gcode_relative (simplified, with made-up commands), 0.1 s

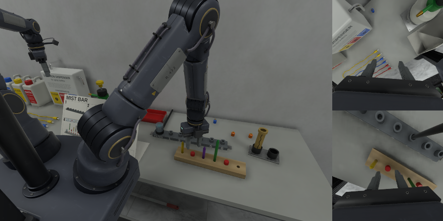R 359 -380 89, 0 0 -100, 53 -85 -1, 41. L 439 442 337, 0 -1 -100, -64 -77 1, 63. Base. Camera -203 -443 613, 81 27 -52, 30 -95 -3

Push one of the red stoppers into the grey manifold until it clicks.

T1 G91 G1 X0.0 Y0.1 Z-4.0 A-0.2 B-0.1 C0.2 S40.9
